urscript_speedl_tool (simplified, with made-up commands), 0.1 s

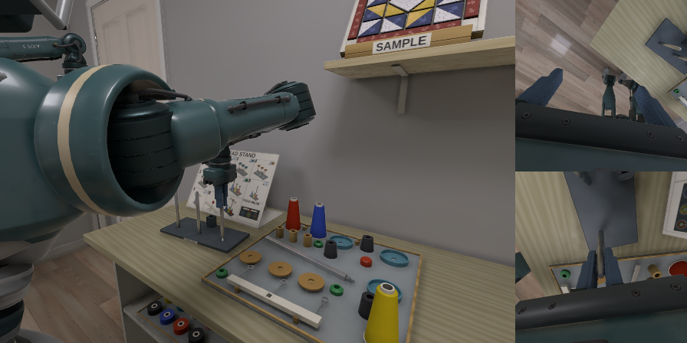R -117 272 754, -1 100 1, 50 0 86, 12. L -581 -13 850, 0 100 0, 98 0 -20, 110. Base. Camera 1217, 0 22 98, 100 1 0

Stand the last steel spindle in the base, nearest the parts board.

right: speedl(in_tool([-0.001, 0.001, 0.022, 0.00, 0.00, 0.00]), a=5)
right: rq_move(255)
left: speedl(in_tool([0.000, 0.000, 0.000, 0.00, 0.00, 0.00]), a=5)
left: rq_move(0)
set_base([0.000, 0.000, 0.00])
